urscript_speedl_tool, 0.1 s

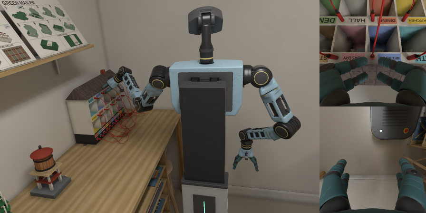R 445 952 1322, 0 100 0, -96 0 27, 112, tips 19 -66 131, 19 66 131, -19 66 131, -19 -66 131. L -432 514 1702, -78 59 22, -28 0 -96, 18, tips 19 17 109, 19 -17 109, -19 -17 109, -19 17 109. Base. Camera 1681, -3 36 93, 100 8 0

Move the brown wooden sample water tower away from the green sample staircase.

speedl(in_tool([0.000, 0.000, 0.000, 0.00, 0.00, 0.00]), a=5) # right
rq_move(0) # right
set_thumb([0.000, 0.000, 0.000]) # right
set_index([0.000, 0.000, 0.000]) # right
set_middle([0.000, 0.000, 0.000]) # right
set_ring([0.000, 0.000, 0.000]) # right
speedl(in_tool([0.024, -0.001, -0.110, -0.03, 0.22, 0.00]), a=5) # left
rq_move(214) # left
set_thumb([0.000, 0.000, 0.000]) # left
set_index([0.000, 0.000, 0.000]) # left
set_middle([0.000, 0.000, 0.000]) # left
set_ring([0.000, 0.000, 0.000]) # left
set_base([0.000, 0.000, 0.00])
